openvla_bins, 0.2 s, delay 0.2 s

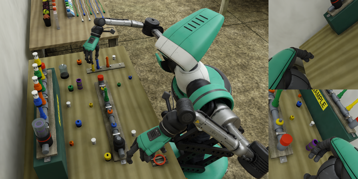R -238 -174 1516, -1 77 64, -50 55 -67, 34, tips 15 22 125, 24 72 125, 6 72 125, -10 40 66, -21 39 60. L 43 215 853, 1 75 67, 96 -18 19, 96, tips 15 12 123, 24 -105 124, 6 -106 125, -10 -40 66, -21 -39 59. Base. Camera 1001, -1 -75 -67

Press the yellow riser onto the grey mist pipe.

125 124 133 128 107 109 92 128 128 128 128 128 128 128 128 128 128 128 128 128 128 128 128 128 128 128 128 128 255 128 128 128 128 128 128 128 128 128 128 128 128 128 128 128 128 128 128
